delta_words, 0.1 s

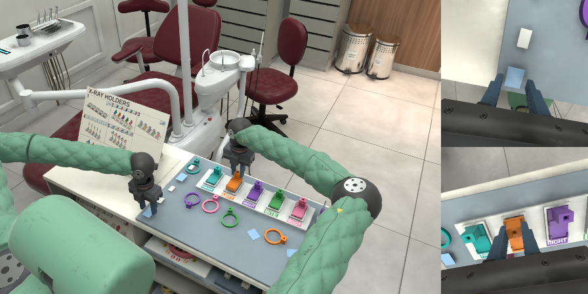R 78 977 1012, 0 100 0, 88 0 -47, 24. L -247 1009 859, 0 100 0, 87 0 -49, 41. Base. Camera 1055, 1 64 77, 100 -1 0

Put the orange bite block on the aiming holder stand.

R down 9 near 1 tipaway 0 close 7 L down 13 tipaway 0 B500500500
